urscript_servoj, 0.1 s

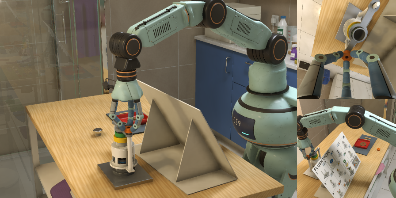R joints -16 53 49 -1 73 -161, 643 184 195, 0 0 -100, -100 5 0, 21, tips 0 -18 146, 17 10 146, -16 9 147. Torso joints 312. Base. Camera 1096 1405 695, -37 -88 -30, -92 40 -2
servoj([-0.2780, 0.9248, 0.8532, -0.0221, 1.2782, -2.8034])
rq_move(217)
set_thumb([0.000, -0.018, 0.146])
set_index([0.017, 0.010, 0.146])
set_middle([-0.016, 0.009, 0.147])
set_torso([0.312])
set_base([0.000, 0.000, 0.0000])

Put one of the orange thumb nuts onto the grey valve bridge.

servoj([-0.2786, 0.9293, 0.8596, -0.0225, 1.2674, -2.6805])
rq_move(244)
set_thumb([0.000, -0.005, 0.140])
set_index([0.003, 0.003, 0.138])
set_middle([0.002, -0.002, 0.137])
